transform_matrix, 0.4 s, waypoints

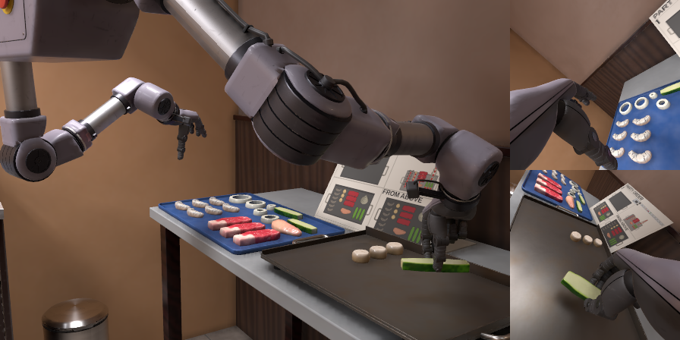R 434 -511 949, 1 0 -100, 81 58 0, 23, tips 15 28 124, 22 65 125, 5 66 125, -12 43 55, -28 40 51. L 513 236 1088, 39 28 -88, -86 -23 -45, 96, tips 15 12 123, 26 -105 124, 5 -106 125, -16 -106 122, -40 -102 103. Base. Camera -418 -838 1261, 74 66 -17, 67 -75 0
right matrix: -0.583 0.812 0.005 0.434 0.812 0.583 -0.004 -0.511 -0.006 0.002 -1.000 0.949; gripper: 0.023; thumb: 0.015 0.028 0.124; index: 0.022 0.065 0.125; middle: 0.005 0.066 0.125; ring: -0.012 0.043 0.055; little: -0.028 0.040 0.051
left matrix: 0.326 -0.862 0.389 0.513 -0.933 -0.228 0.277 0.236 -0.150 -0.453 -0.879 1.088; gripper: 0.096; thumb: 0.015 0.012 0.123; index: 0.026 -0.105 0.124; middle: 0.005 -0.106 0.125; ring: -0.016 -0.106 0.122; little: -0.040 -0.102 0.103
base: 0.000 0.000 0.000

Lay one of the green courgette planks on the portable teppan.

right matrix: -0.873 0.487 -0.004 0.372 0.487 0.873 -0.002 -0.564 0.002 -0.004 -1.000 0.941; gripper: 0.009; thumb: 0.016 0.036 0.122; index: 0.022 0.060 0.124; middle: 0.005 0.064 0.124; ring: -0.012 0.043 0.056; little: -0.027 0.040 0.051
left matrix: 0.327 -0.861 0.389 0.513 -0.933 -0.228 0.278 0.236 -0.151 -0.454 -0.878 1.088
